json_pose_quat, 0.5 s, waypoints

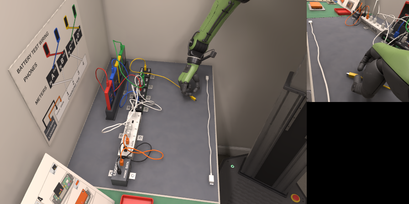R 64 -458 19, 14 41 -90, 94 -35 -1, 4, tips 17 33 107, 18 61 108, 6 44 74, -10 40 66. Base. Camera 838 -174 824, -58 -37 -73, -54 84 0
{"arm": {"position": [0.064, -0.458, 0.019], "rotation": [0.130, -0.800, -0.557, -0.181], "gripper": 0.004, "thumb": [0.017, 0.033, 0.107], "index": [0.018, 0.061, 0.108], "middle": [0.006, 0.044, 0.074], "ring": [-0.010, 0.040, 0.066]}, "base": [0.000, 0.000, 0.000]}

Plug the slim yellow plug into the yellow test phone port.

{"arm": {"position": [0.065, -0.449, 0.012], "rotation": [0.102, -0.783, -0.578, -0.206], "gripper": 0.000, "thumb": [0.018, 0.039, 0.104], "index": [0.019, 0.055, 0.105], "middle": [0.007, 0.044, 0.072], "ring": [-0.010, 0.041, 0.064]}}
